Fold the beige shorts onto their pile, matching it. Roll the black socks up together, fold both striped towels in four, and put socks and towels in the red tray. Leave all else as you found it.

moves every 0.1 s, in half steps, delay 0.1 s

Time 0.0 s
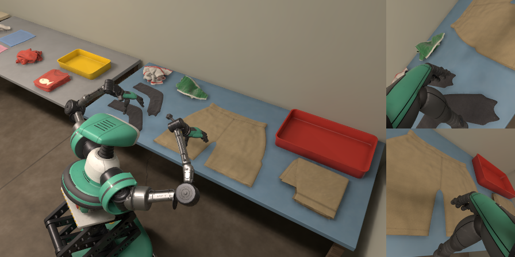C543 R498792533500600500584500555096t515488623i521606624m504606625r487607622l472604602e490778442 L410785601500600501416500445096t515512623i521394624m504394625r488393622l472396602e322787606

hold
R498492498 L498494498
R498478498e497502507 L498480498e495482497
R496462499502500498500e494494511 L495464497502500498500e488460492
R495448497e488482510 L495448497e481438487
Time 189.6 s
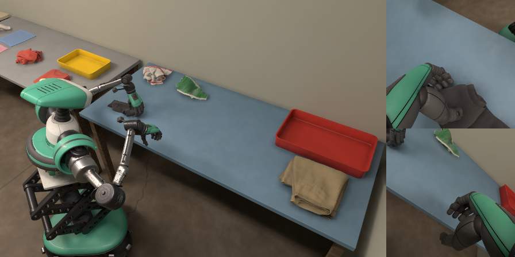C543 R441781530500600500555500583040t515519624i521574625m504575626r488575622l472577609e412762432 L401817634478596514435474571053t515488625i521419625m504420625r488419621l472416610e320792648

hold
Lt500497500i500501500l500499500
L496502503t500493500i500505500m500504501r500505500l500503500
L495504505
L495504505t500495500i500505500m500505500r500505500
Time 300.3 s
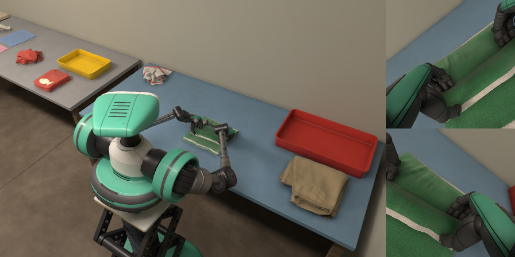C543 R540818566491599509550497587045t515517624i521576625m504577625r488578621l472580609e529769455 L503818587511599495438503421040t515481624i521426625m504426625r487425622l472423609e405772533

Lm499499500
Rm500500501
Rt500499500i500501500m500501501r500500501 Lt499501501i500499500m499498500r500499500l500499500
R500506498t500493500i500508500m499508501r500507501l500505500 L498506498t499508501i500493500m500492501r500492500l500494500
R497506496t500486500i500515500m499515500r500514500l501509500 L497506496t500516500i500488500m500484500r500485500l500488500
R497506494t500478499i500522499m500523499r500521499l501512498e507500493 L495506495t500524499i500484500m500477500r501478499l500486498
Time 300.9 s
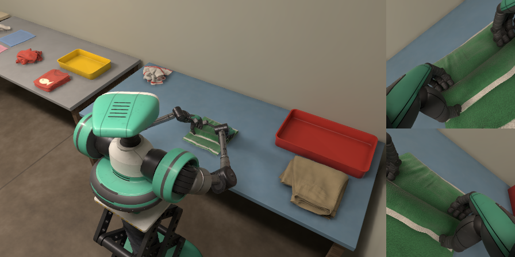C543 R540818565491599509550497587051t515515624i521581626m504579625r488581622l472583610e529769455 L503818587512599495438503421046t515482625i521422625m504422625r487421622l472419609e405772533

R499506492t500472498i500524498m500528498r500524498l500512496 L495506495t500530497i500483500m500473498r501475497l500487496
R499504492t500470493i500520496m500530496r500525496l500513494 L495506495t500531494i500484500m500472497r501477496l500486494
R497504493t500477492i500507498m500524495r500520496l499511495 L495504495m500475495r500481496l500488495
R497502494t500494498i500498501m500515497r500513497 L495502495t500502500i500492498m500483497r499493500
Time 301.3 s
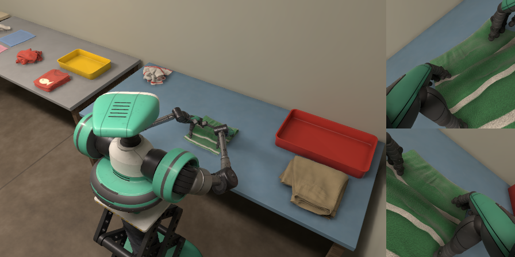C543 R539819564491599509550497587096t515482621i521609623m504613623r488612619l473598606e530770453 L502819586511599495438503421096t515517621i521398625m504389623r488390619l472400604e404773533

R497500494t500507503m500505499r500496502l499505497 L495500495t500493503i500495498m500493499r499504503
R497498494t500510504m500491503r500489504 L495500495t500492503i500496498m500500501r499508504
R497498493t500507503m500486504r500489503 L495500495m500504502
R497500493i500499500m500488503 L495500493i501496499m500507502r500505501
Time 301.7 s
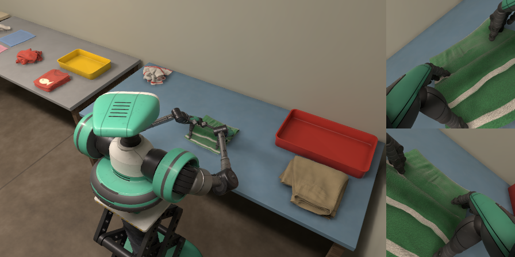C543 R539819563491599509550497587096t515486622i521606624m504616623r488611621l473601604e530770452 L501819585511599495438503421096t515514622i521395624m504380622r487390621l472397603e403773532

R497502493m500492502r500497501 L495500493m500509502r500504501
R497500494m500494502r500498501 L495502493i500498499m500509502
R497500494m500494502 L497500494498500500500i500502501m500509502
R495502493498500502500 L497500494m500508502
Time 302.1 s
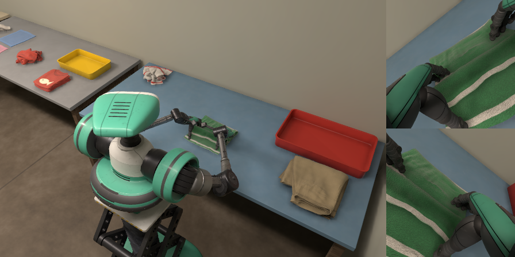C543 R538819562491599509550497587096t515487623i521605624m504608625r488607622l473601604e531771451 L500819584511599495438503421096t515512623i521392623m504388624r487394622l472397603e401774532

R495502493m500496501 L495502495m500507501
R495502493 L495502493m500506501
R497502493 L495502493
R497502493 L495502495
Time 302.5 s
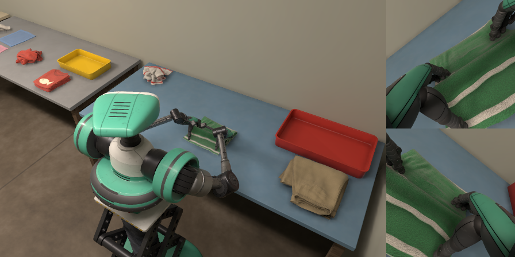C543 R537818561491599509550497587096t515487623i521606624m504606626r488606622l473601604e531771450 L499818583511599495438503421096t515512623i521394624m504394625r487394622l472397603e400774532

R497502494r499500500 L495502495
R497502494 L495502495r500499500
L495502495e494496503
R499502496 L495502495
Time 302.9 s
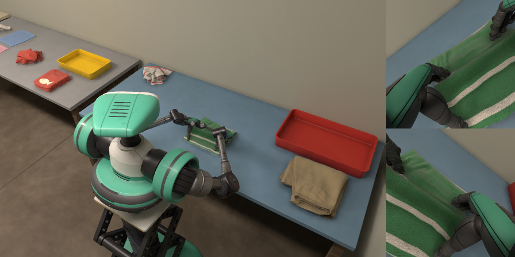C543 R537818559491599509550497587096t515487623i521606624m504606626r487606622l473601604e531772449 L498819582511599495438503421096t515512623i521394624m504394625r488394622l472397603e399774532

Rm500497500
hold
hold
Rr500501500
Lr500499499
hold
R500502500r500500499 Lm500503501
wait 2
Rm500498500
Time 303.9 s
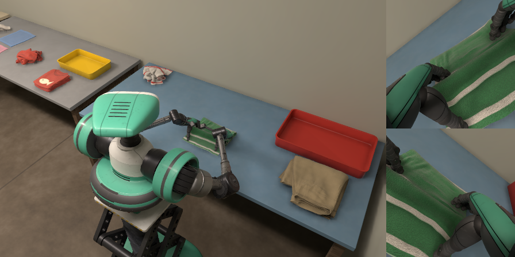C543 R537819559491599509550497587096t515487623i521606624m504606625r487607621l473601604e531772448 L498818581511599495438503421096t515512623i521394624m504394625r488393621l472397603e398774532

R500498500 L500498500m499502501
R500488500m500499501 L500488500
R500478500r500500501 L500478500r500500501
R500472500 L500472502m500502500
R500474500m500501500 L500476500m501499499
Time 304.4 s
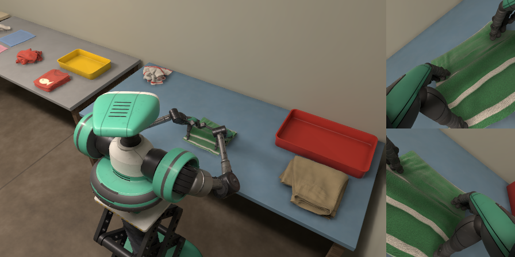C543 R537816559490599508550498587096t515487623i521606624m504605626r487607621l473602604e531771448 L498816581511599494438502421096t515512623i521394624m503396626r488392622l472397603e398774532

R500484500 L500486500
hold
Lm500499500
hold
L500498500
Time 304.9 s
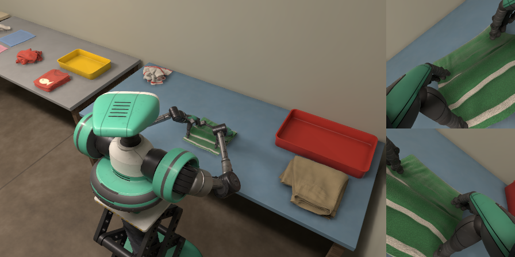C543 R537813559490599508550498587096t515487623i521606624m504606626r487607622l473602604e532771448 L498814581511599494438502421096t515512623i521394624m504394625r488393622l472397603e398773533

R500492500t500504501i500491501m500496499r500496500l500495502 L500492502t500490502i500504501m500504500r500505500l500504502
R504476501502502498500t500510501i500485501m500490499r500490500l500491504 L504476511502500500500t500484502i500510501m500510500r500510500l500508504
R509462504503502495500t500512501i500485501m500489500r500489500l500488504 L510462520504500499500t500484501i500513501m500512500r500511499l500510505
R512458508503502495500t500513500i500487500m500487500r500489500l499488502 L513456526506502499500t500489500i500512500m500512500r500510499l500511503
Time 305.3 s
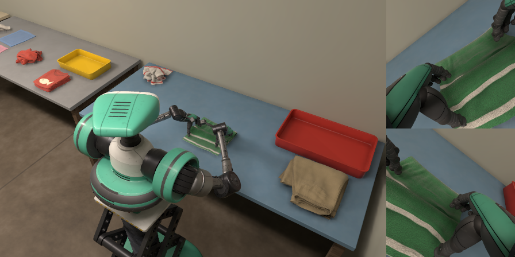C543 R537810559491599509550497586086t515495624i521593625m504599625r488599622l473592608e532770448 L498811583511599495438503421084t515500625i521402626m504401625r488401622l473405607e398772533

R512460510503502495500t500513500i500487500m500488500r500489500l499490500 L515462526506502499500t500490500i500511500m500512500r500511500l500512502
R510464512504502497500t500513500i500488500m500488500r500489500l499493499 L515466528506502497500t500487500i500511500m500512500r500513500l500511501
R511470514504502497500t500512500i500488500m500488500r500489500l500492499 L517472527504502497500t500487500i500512500m500512500r500512500l500512500
R514476518504502497500t500511500i500493500m500488500r500488500l500496500 L518474529504502497500t500490500i500512500m500512500r500512500l500510500
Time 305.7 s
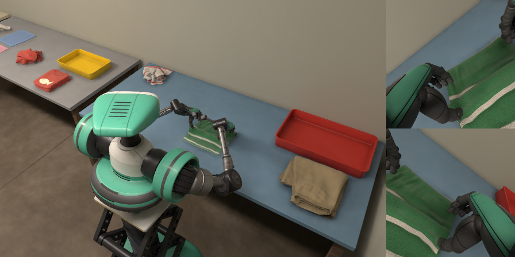C543 R539803561494599511551493586054t515511624i521577625m504583625r488585622l472579609e534768450 L501803588512599498437507422054t515485625i521417626m504417625r488416621l473419610e402769536

R514478522504504497500t500510500i500495500m500488500r500488500l500495500 L522478530504502497500t500492500i500511500m500512500r500512500l500503500
R517480525504504497500t500508500i500497500m500495500r500495500l500497500 L522480532504502497500t500494498i500504499m500502499r500507500l500501500
R518480529t500503500m500496500r500494500 L523480534504502497500t500501500i500502500m500501500r500501500
R522482532504502497500t500499500i501500500m499500500 L523482536504504497500t500498500i500502500m500502500r500502500l500502500
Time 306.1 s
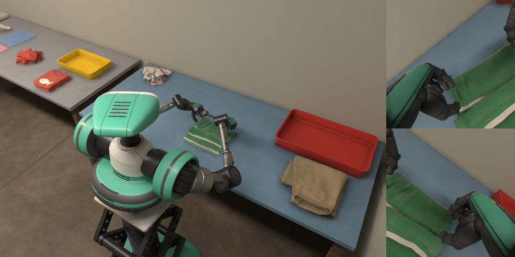C543 R543799566496599514553490584033t515523624i521570625m504571625r488573622l472572609e533766453 L506799594514599500436509424033t515475624i521429625m504427625r488428621l473426609e407766538

R523484534504502497500t500504499i500497499m500498499 L526484538506504497500t501484496i499510498m500507499
R525486536504504497500t500501500i500499500m500499500 L526486540t500499500i500502500m500503500
R526488540504504497500t500503500i500499500 L526488540504502497500
R528492541504504497500t500509498i500496499m500497499 L528490541504502497500
